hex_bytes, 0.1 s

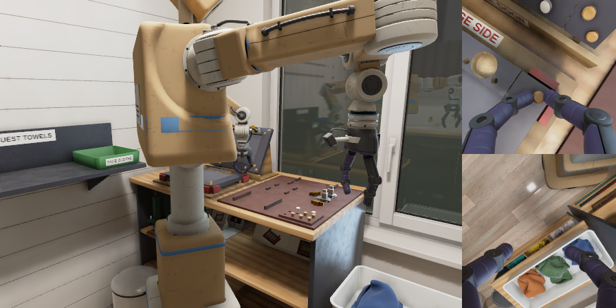R 281 218 652, 0 100 0, -17 0 99, 61, tips 0 -39 146, 0 38 147. L 57 380 1500, 3 93 37, 100 0 -7, 10, tips 0 13 146, 0 -13 146. Base. Camera 1310, 0 19 98, 100 0 0

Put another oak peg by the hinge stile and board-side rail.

80080080080080080084E8008008008008008007FF804805800800800F0B80082080C8007D380D800800800
